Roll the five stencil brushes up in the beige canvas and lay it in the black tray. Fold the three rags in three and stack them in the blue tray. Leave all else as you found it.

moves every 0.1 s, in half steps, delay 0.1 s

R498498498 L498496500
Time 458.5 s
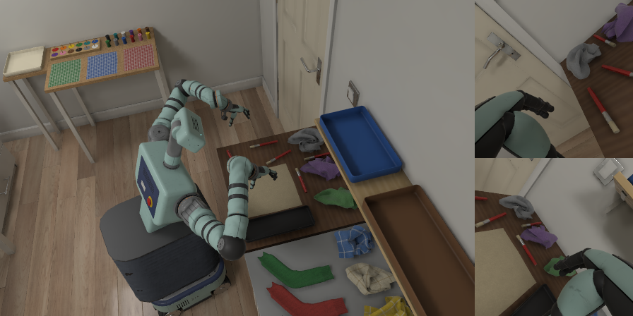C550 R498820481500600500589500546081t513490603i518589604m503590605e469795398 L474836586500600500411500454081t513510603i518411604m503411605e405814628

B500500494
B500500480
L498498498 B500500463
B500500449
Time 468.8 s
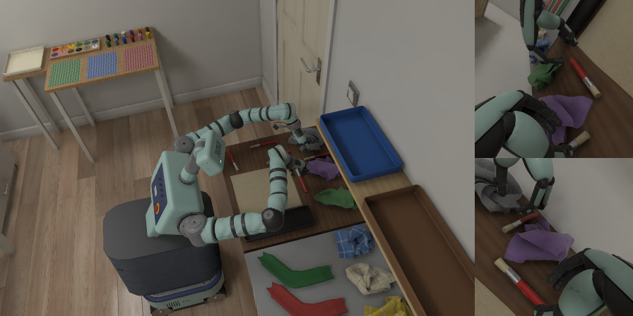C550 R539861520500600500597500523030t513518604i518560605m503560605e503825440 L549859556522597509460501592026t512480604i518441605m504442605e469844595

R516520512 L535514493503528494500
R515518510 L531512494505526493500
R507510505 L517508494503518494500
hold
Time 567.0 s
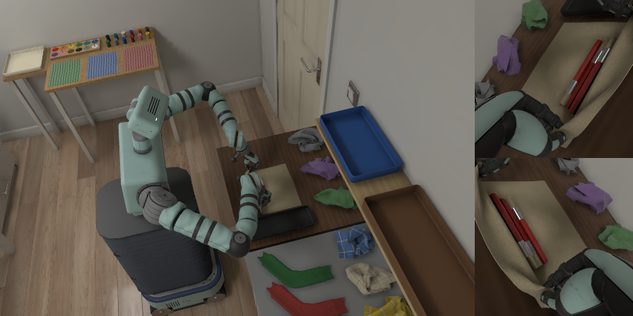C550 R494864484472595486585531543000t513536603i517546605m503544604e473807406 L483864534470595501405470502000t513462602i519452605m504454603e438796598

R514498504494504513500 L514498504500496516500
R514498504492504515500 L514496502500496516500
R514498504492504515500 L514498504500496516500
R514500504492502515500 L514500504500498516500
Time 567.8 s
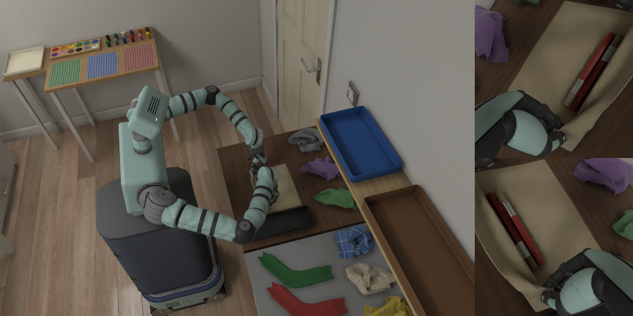C550 R500866486449583478576556534000t513536603i517546605m503544604e478805418 L489866536445583498417445498000t513462602i519452605m504454603e444797589

R512506504492502515500 L510508503500498516500
R508508503494502513500 L508508503500498514500
R504504501497502508500 L504504501501498508500
R500498500 L500498500
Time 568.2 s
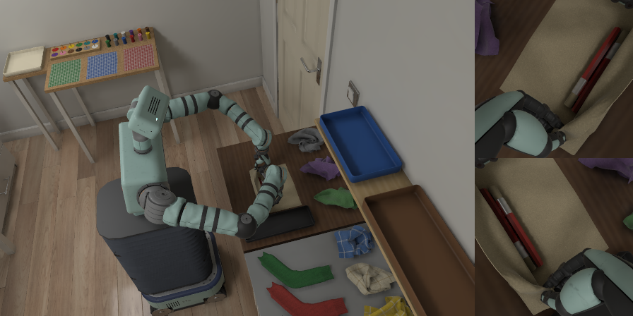C550 R502867486441577475571564530000t513536603i517546605m503544604e478805424 L491868536437577497423437496000t513462602i519452605m504454603e446798585

hold
hold
hold
hold
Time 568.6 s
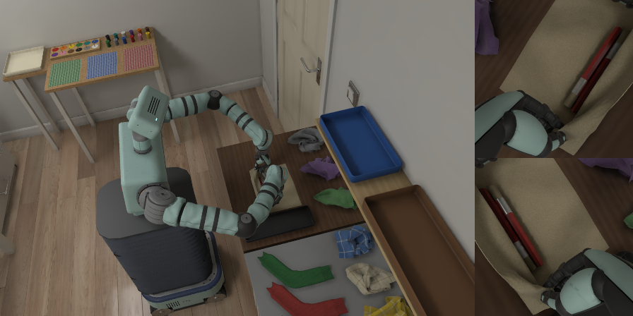C550 R502867486441577475571564530000t513536603i517546605m503544604e479805424 L491868536437577497423436496000t513462602i519452605m504454603e447798584

hold
hold
hold
hold
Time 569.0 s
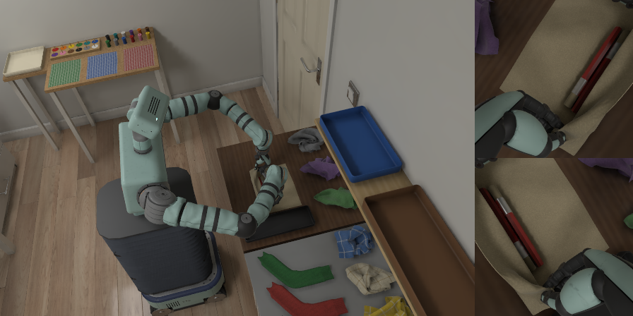C550 R503867486441577475571564530000t513536603i517546605m503544604e479805424 L491868536437577497423436496000t513462602i519452605m504454603e447798585

R498498500t501509496i500492497m501500499 Lt501493497i498508497m500501500
R500498500500502498500t501500499i500500499m500506501 L500498502500500498500t500502500i499500499m499495501
R500500500501502496500t500487502i500510501m500513502 L502500502501498496500t500514502i499491500m499489501
R502500500t500482502i500514501m500515502 L502500500t500519502i500487500m500487501
R502500500502502498500i500513501 L502500500500498498500t500518502m500490501
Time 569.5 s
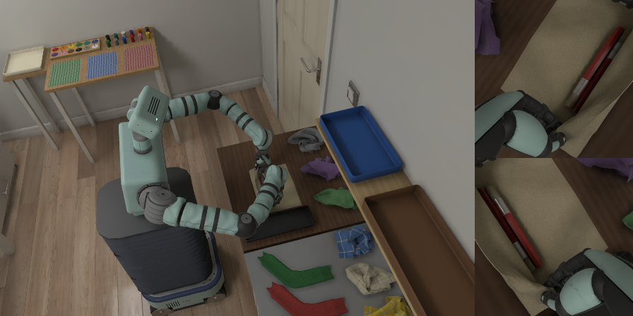C550 R503868486442578476572563529009t513530604i518551605m503553605e478806424 L492868536438578497422438495009t513469603i518448605m503447604e447798585

R504500501503502496500i500507500 L504500501501498496500t500510501
R504500501503502492500 L504500503499498490500
R504500501504504488500 L504500503500498486500t500501500
R508500501504504484500 L506500503502496486500
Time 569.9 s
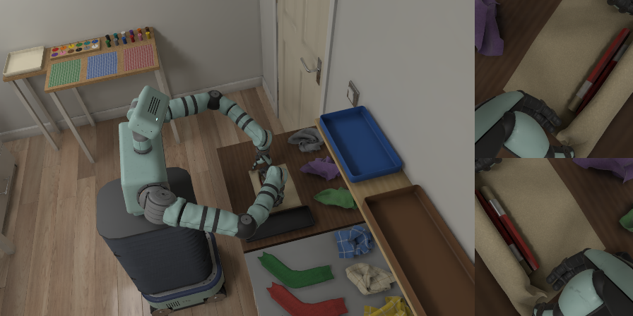C550 R504869487444580478574560530030t513518605i518561605m504561605e478806423 L493869537441580496420441494030t513482604i518439605m503440605e446799585

R510498501506502485500 L508500503502496486500
R510500501506502487500 L510502503500496486500
R510500503506504487500 L512502504500496484500
R512500504506504487500 L512500504502496484500e500498502
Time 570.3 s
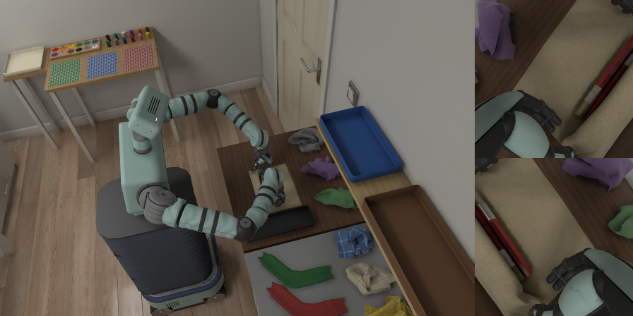C550 R507870487453587483581550530030t513518605i518561605m504561605e477807420 L496870537451587495413451491030t513482604i518439605m503439605e445799588

R512502502506504485500 L512500504502498484500
R512502502504504484500 L512500504502498484500
R512502502504504484500 L512502504502496484500
R510502503505504482500 L512502504502496484500
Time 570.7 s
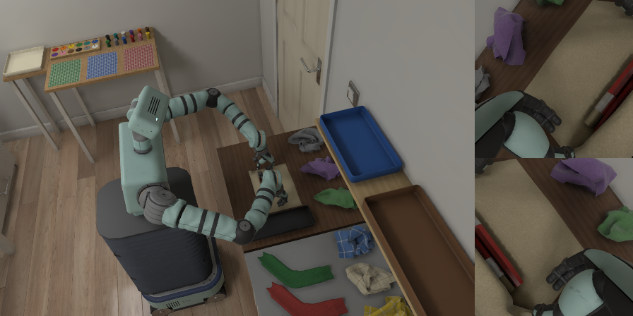C550 R510870488462591487587540529030t513518605i518561605m504561605e477808419 L499871538461592496409460489030t513482604i518439605m503439605e444799589

R512504504505502482500 L510502503503496482500
R512504504506502485500 L512502504503496482500
R512502502506504485500 L512502502503498482500
R514500502505504482500 L512502502503498482500
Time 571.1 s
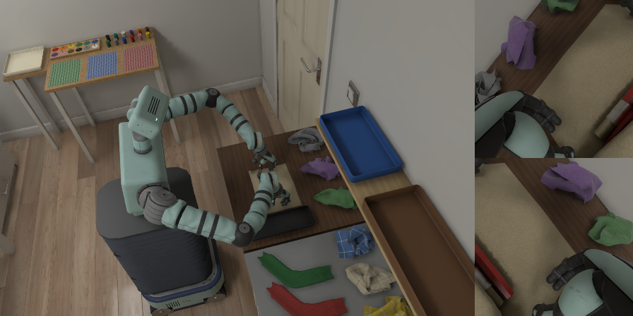C550 R514872489474596492592527528030t513518605i518561605m504561605e475811417 L503872539474597496405474485030t513482604i518439605m503439605e443800590

R514498504505504482500 L514500504502496484500
R512496504504504484500 L514496504502496486500
R514492504504502488500 L514492504502496486500
R514490504504502488500 L514488504502498488500
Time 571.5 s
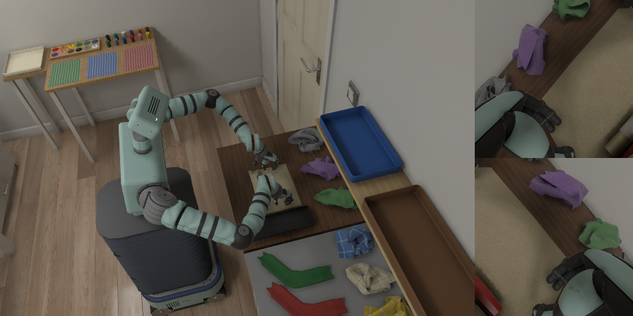C550 R518872490486599496595515526030t513518605i518561605m504561605e475812416 L507872540486599498403485482030t513482604i518439605m503439605e443801590

R514488504504504488500 L514486504502498488500
R516484504504504488500 L516484504502496488500
R516482504504504488500 L516482504504496488500
R516480504502504488500 L516480504504496488500
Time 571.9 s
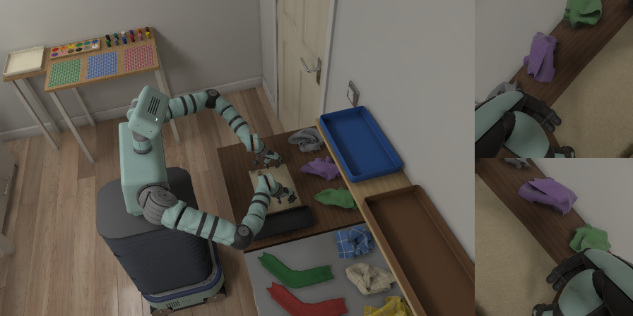C550 R522870490493600498597507524030t513518605i518561605m504561605e475812416 L510870541493600498402493480030t513482604i518439605m503439605e443801590

R514478504501502490500 L514480502501496490500
R508484501501502494500 L508486501501498494500
hold
L498496500
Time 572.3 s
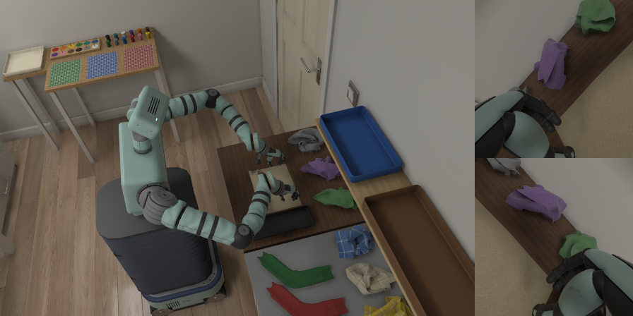C550 R525867491500600500597500522030t513518605i518561605m504561605e475812417 L514867541500600500403500478030t513482604i518439605m503439605e443801590

hold
R494496501502498498500t500498500i500502500m500502500 L494494499500500498500t500503500i500497500m500497500
R482488499505496495500t500493500i500507500m500507500 L483488493499504494500t500507500i500493500m500493500
R468480499505492493500 L469480487497508490500e489492519
